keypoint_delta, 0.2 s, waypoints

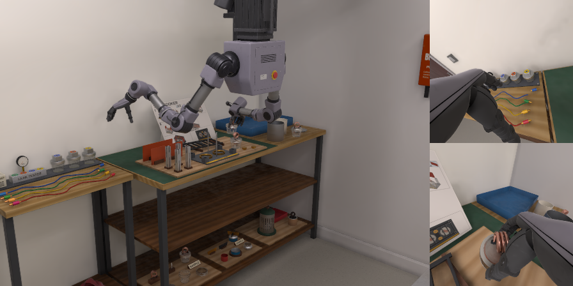R 118 744 3037, -39 90 19, 43 0 90, 75, tips 15 1 125, 24 90 126, 5 90 125, -14 86 122, -36 86 110. L -512 570 2432, -7 99 10, 98 9 -18, 96, tips 15 12 123, 26 -105 124, 5 -106 125, -16 -106 122, -40 -102 103. Base. Camera 897, 0 28 96, 100 0 0

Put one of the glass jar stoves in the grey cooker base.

R486492486510500492472500475t502518500i499489500m500493499r500501500l500500500 L500500500 B500500500
